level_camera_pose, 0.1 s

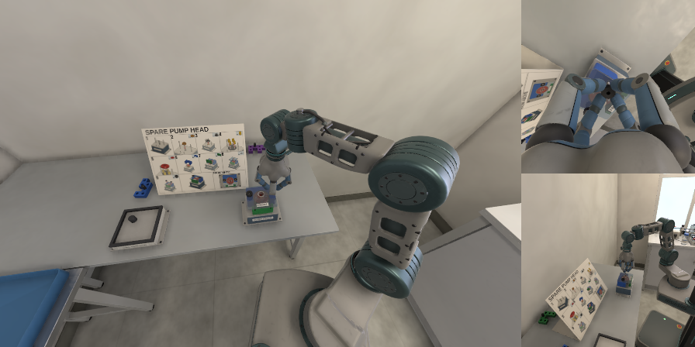R 44 520 392, 0 100 0, -8 0 -100, 19, tips 0 -19 157, 19 0 157, 0 19 157, -19 0 157. Base. Head 12 49. Camera 1540, 0 75 66, 100 0 0
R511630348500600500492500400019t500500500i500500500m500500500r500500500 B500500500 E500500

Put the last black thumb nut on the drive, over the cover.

R511631348500600500492500400004t500510496i486500493m500485493r514500493
